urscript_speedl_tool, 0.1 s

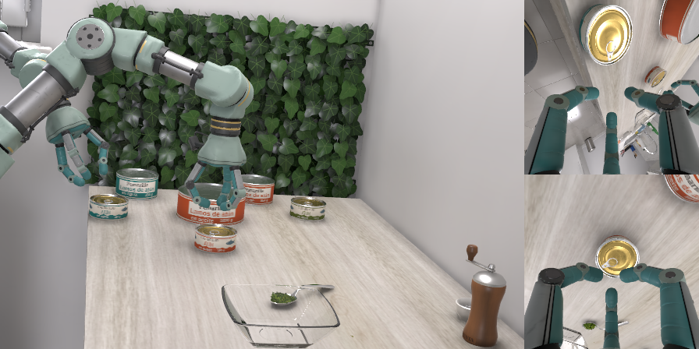R -47 435 1586, -1 100 -4, 97 2 24, 27, tips 0 -22 133, 18 11 133, -19 11 133. L -324 417 1688, 53 80 -29, 76 -30 57, 44, tips 0 30 146, 25 -15 146, -26 -15 147. Camera 523, 2 22 98, 100 -10 0

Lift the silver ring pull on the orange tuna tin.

speedl(in_tool([0.006, -0.004, 0.135, 0.00, 0.00, 0.00]), a=5) # right
rq_move(207) # right
set_thumb([0.000, 0.000, 0.000]) # right
set_index([0.000, 0.000, 0.000]) # right
set_middle([0.000, 0.000, 0.000]) # right
speedl(in_tool([0.000, 0.000, 0.000, 0.00, 0.00, 0.00]), a=5) # left
rq_move(177) # left
set_thumb([0.000, 0.000, 0.000]) # left
set_index([0.000, 0.000, 0.000]) # left
set_middle([0.000, 0.000, 0.000]) # left
